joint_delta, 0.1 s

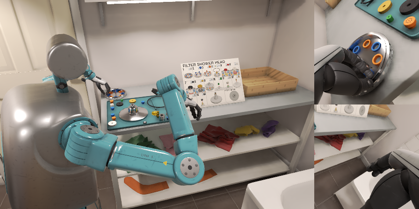R joints 77 40 -36 123 53 -113 52, 524 -216 989, 0 0 -100, 100 0 0, 96, tips 15 -12 123, 21 106 124, 4 106 125. L joints 35 76 -12 57 105 -69 -59, 479 633 826, 0 0 -100, -91 41 0, 2, tips 16 -55 121, 23 -72 125, 7 -73 124. Torso joints 191. Base. Camera 6 -753 1465, 50 73 -47, 81 -58 -3

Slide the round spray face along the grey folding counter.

L488502502522500512517498t501497498i500501499m500500500
